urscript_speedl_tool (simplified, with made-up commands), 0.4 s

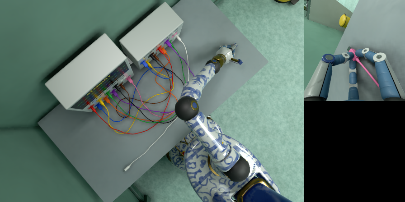R 443 1260 391, 59 59 56, -44 81 -39, 11, tips 0 -10 143, 14 3 145, -15 4 145. Base. Camera 1274, 0 100 8, 100 0 0

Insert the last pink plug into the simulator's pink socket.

speedl(in_tool([-0.018, -0.086, -0.062, 0.00, -0.05, -0.04]), a=5)
rq_move(255)
set_thumb([0.000, 0.000, 0.000])
set_index([0.000, 0.000, 0.000])
set_middle([0.000, 0.000, 0.000])
set_base([0.000, 0.000, 0.000])
